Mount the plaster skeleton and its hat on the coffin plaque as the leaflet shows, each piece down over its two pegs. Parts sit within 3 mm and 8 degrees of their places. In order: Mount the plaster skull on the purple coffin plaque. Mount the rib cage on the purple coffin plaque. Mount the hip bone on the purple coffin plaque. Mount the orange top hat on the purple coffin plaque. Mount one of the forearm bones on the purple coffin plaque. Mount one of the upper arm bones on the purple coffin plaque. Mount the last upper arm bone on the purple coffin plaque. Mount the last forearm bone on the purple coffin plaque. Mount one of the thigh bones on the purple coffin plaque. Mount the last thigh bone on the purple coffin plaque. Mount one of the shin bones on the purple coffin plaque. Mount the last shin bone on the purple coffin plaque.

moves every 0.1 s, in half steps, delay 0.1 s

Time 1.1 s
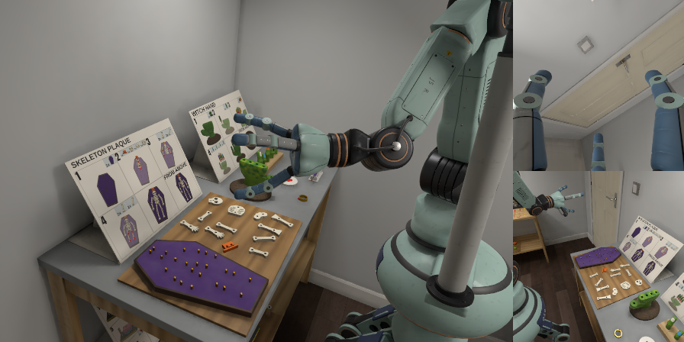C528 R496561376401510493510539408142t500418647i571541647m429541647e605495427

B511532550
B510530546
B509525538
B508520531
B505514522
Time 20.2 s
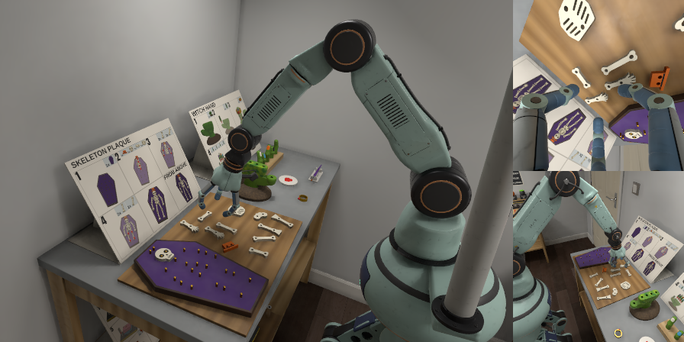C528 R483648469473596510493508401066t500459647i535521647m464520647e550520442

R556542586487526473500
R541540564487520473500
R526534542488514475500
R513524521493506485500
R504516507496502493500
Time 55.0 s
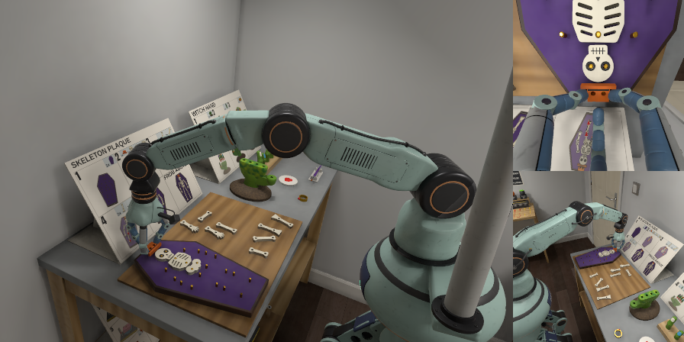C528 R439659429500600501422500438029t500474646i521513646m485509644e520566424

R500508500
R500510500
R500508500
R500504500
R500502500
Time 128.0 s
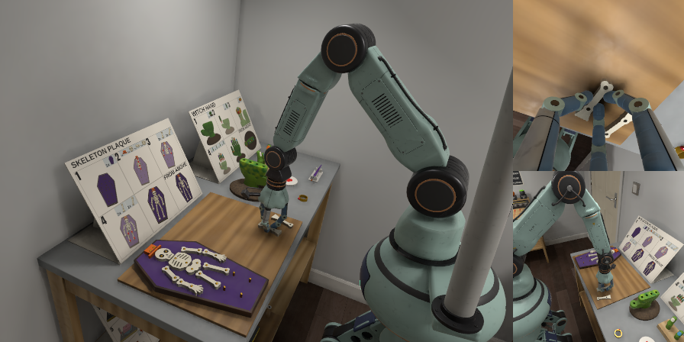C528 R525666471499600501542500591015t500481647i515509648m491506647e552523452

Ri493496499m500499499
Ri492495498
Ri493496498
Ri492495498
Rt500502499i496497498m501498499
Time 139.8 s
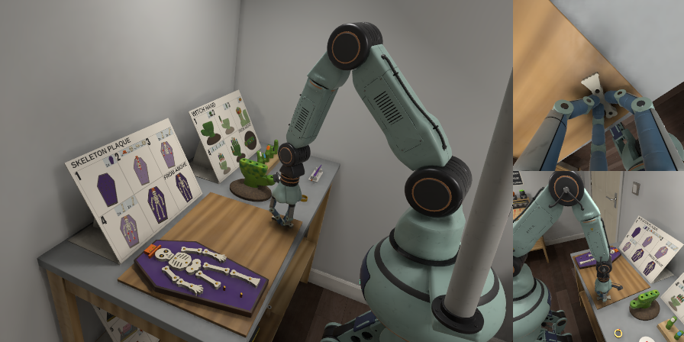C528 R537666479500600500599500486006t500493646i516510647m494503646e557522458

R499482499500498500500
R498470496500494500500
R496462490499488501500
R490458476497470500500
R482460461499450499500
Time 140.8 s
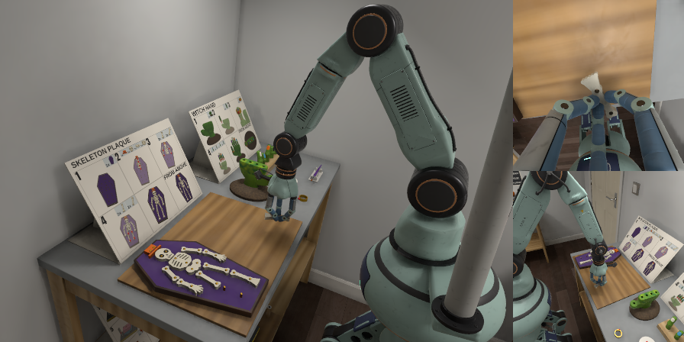C528 R530652463500600501585499553006t500493646i516509647m494503646e562511443

R471500431497416500500
R470500430497416500500
R470500430499414501500
R470500430499414501500
R469500431499416501500
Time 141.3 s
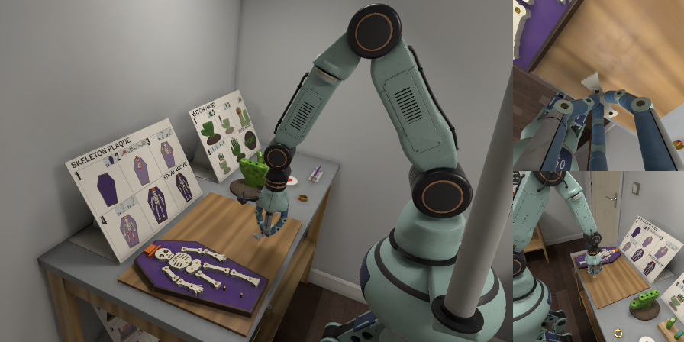C528 R521652443500600500518500598006t500493646i516509647m494503646e558511433

R469500431497414500500
R470500430497414500500
R471500431499416501500
R470500430499414501500
R471500431497416500500
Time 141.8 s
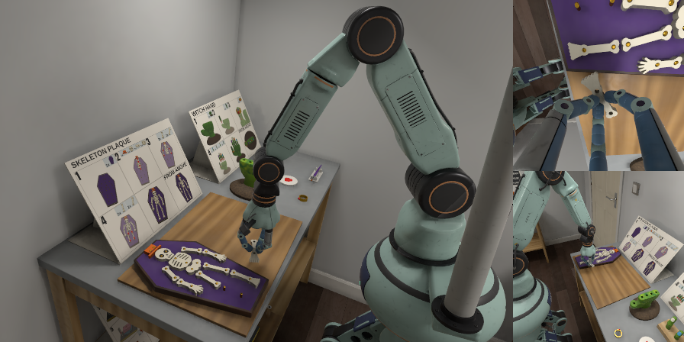C528 R513652424500600500440500580006t500493646i516509647m494503646e554513424

R470502430497414500500
R470504430499414501500
R470508433499418501500
R476510444500430500500
R481512454500444500500
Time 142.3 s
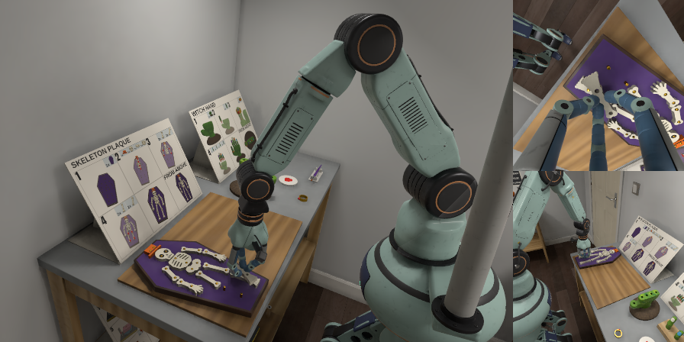C528 R505653405500600500401500512006t500493646i516509647m494503646e549516415

R488510472499464501500
R494510486497482500500
R498506496
R500504500
R500502500
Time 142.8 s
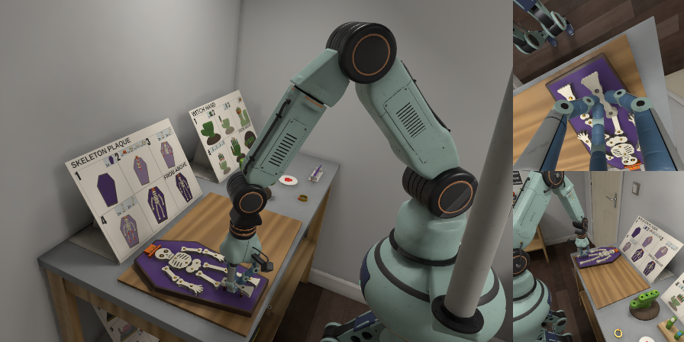C528 R502655398500600499402500481006t500493646i516509647m494503646e546519411

hold
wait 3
R500502500
R499506501
R499508501500502500500
R499510501
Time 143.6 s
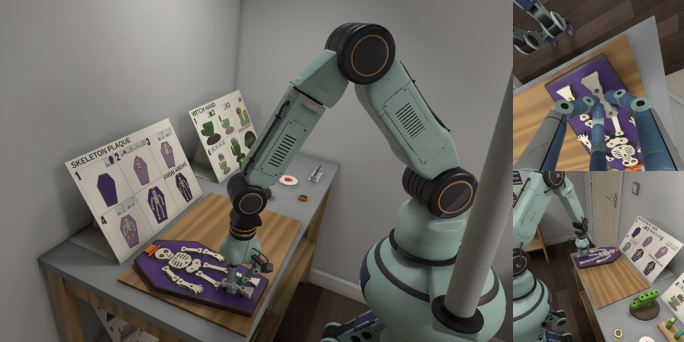C528 R502656398500600499402500482006t500493646i516509647m494503646e545520411

R499510501499502501500
R499508501
R500508500
R500506500
R500506500
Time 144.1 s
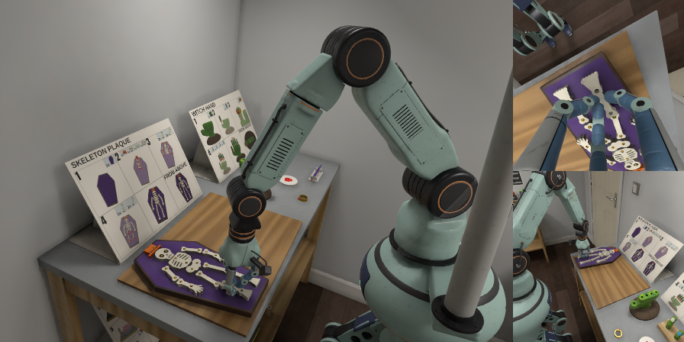C528 R501659398500600498401499483006t500493646i516509647m494503646e544521411

R500506500
R500508500
R500508500
R500508500i485491492
R500506500
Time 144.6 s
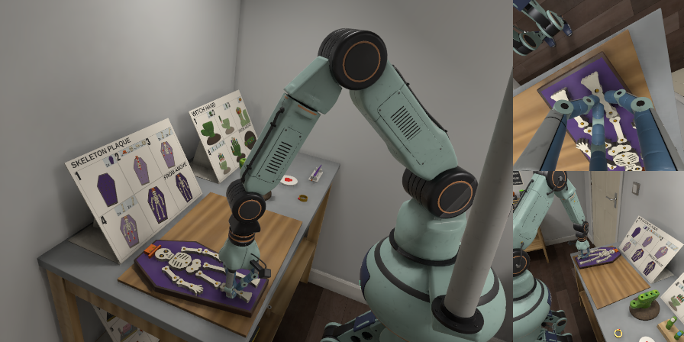C528 R501661398500600498401499483006t500493646i516509647m494503646e543523411

hold
hold
Rt500504498i492495496m506497496
R500500500t500499500i500499500m501500500
Rt500498500i502501500m498501500
R500500500t500496500i503502500m497502500
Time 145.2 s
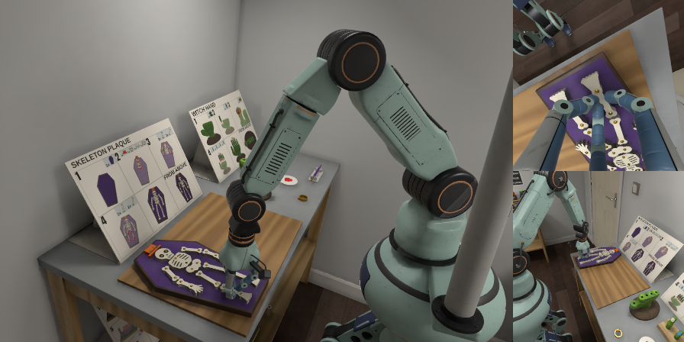C528 R501661398500600498401499483007t500492646i516510647m493503646e542523411

Rt500487500i509505500m489507500
Rt500484500i510506500m487508500
Rt500490500i507504500m491506501
Ri503502500
R500498500
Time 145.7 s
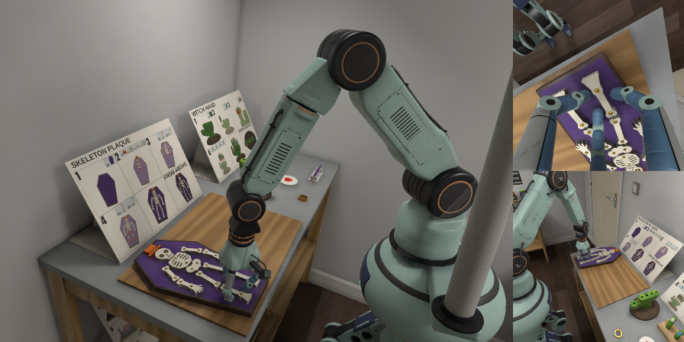C528 R501661398500600498401499483034t500477646i526515647m481510646e542523411

R500492500i497498500
R500484500i495497500
R503472500i494496500
R506458500499500504500t500493500i502501500m493504500
R510448501499500510500t500484500i512507500m485509500
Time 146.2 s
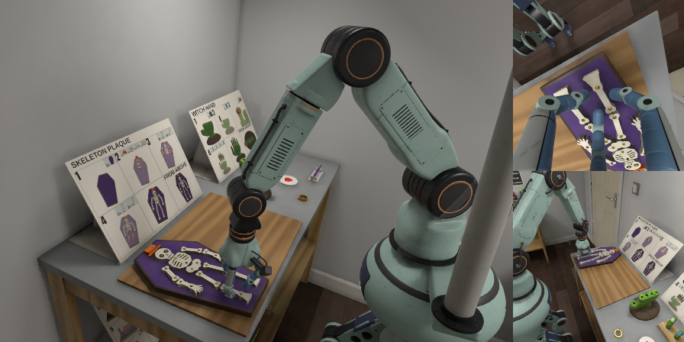C528 R502657398500600498401499483032t500477647i523513647m480511647e545520411

R517442502498500514500
R520434502498500517500
R521432504498500520500
R521434504498500520500
R521436504498500520500
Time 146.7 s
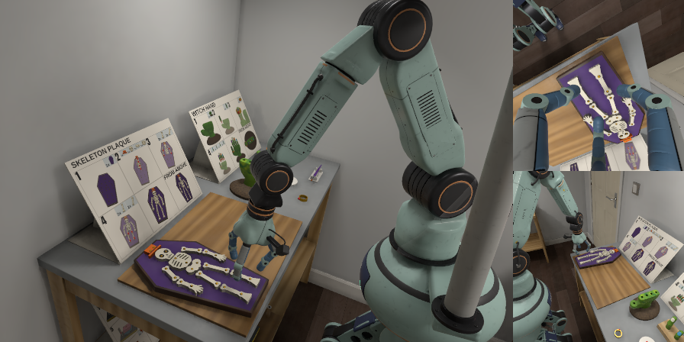C528 R506641399485599496403484483063t500461647i534520647m466520647e562507414

R520444502498500517500
R518450501499500516500
R513460501499500513500
R510470501499500510500
R506484500
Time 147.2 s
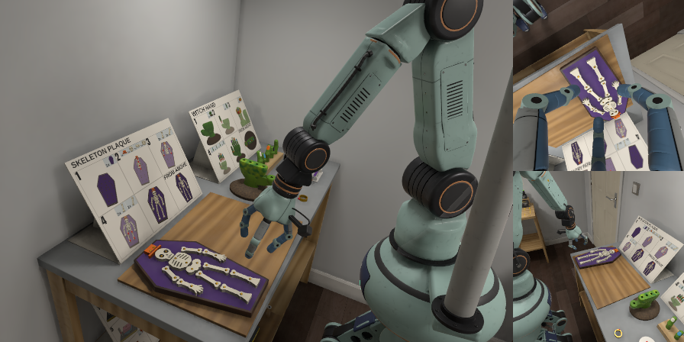C528 R510626399469595494407468484063t500461647i534520647m465520647e581498417

R501494499499500501500
R500500500
hold
hold
hold
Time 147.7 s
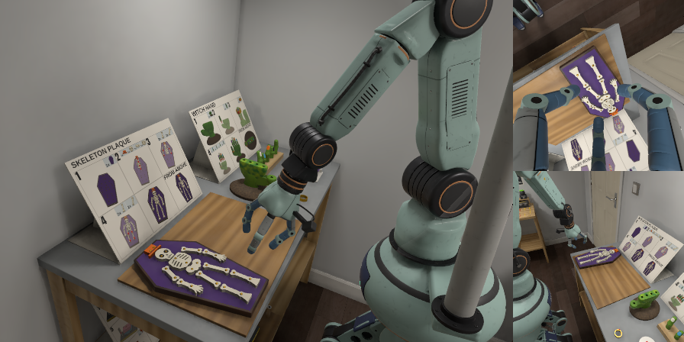C528 R511623399467594494407466484063t500461647i534520647m465520647e584497418

hold
hold
hold
hold
hold
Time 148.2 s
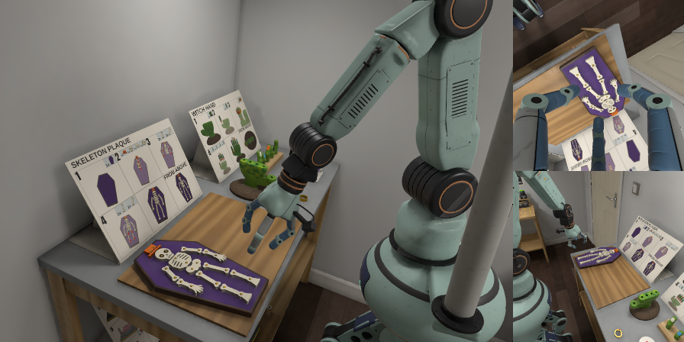C528 R511623399467594494407466484063t500461647i534520647m465520647e584497418

hold
hold
hold
hold
hold
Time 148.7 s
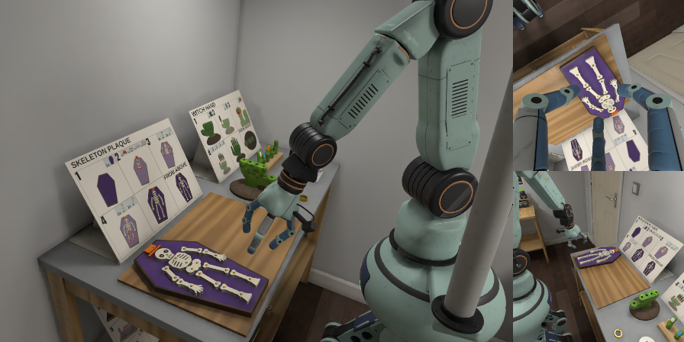C528 R511623399467594494407466484063t500461647i534520647m465520647e584497418

done
